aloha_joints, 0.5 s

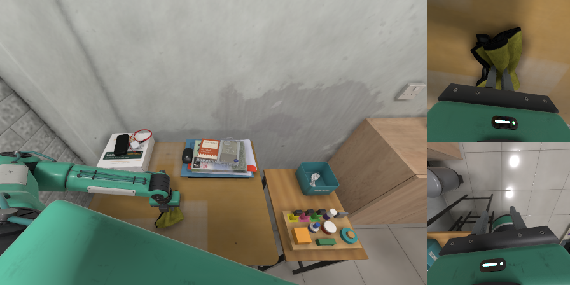R joints 1 93 -40 88 96 -51 57, 376 -695 118, 1 1 -100, -89 -46 -1, 50. L joints 38 61 -87 119 44 -67 86, 345 289 19, 1 1 -100, 31 -95 -1, 12. Torso joints 729. Base. Head 17 49. Camera 126 21 778, 63 20 -75, 29 -96 0
[0.662, 1.068, -1.524, 2.084, 0.763, -1.177, 1.500, 0.11, 0.023, 1.618, -0.698, 1.533, 1.670, -0.891, 1.000, 0.45, 0.729, 0.000, 0.000, 0.000, 0.299, 0.850]

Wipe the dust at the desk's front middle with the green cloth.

[0.709, 0.721, -1.510, 1.957, 0.759, -1.357, 1.627, 0.06, 0.023, 1.618, -0.697, 1.533, 1.671, -0.893, 1.000, 0.45, 0.728, 0.000, 0.000, 0.000, 0.297, 0.850]
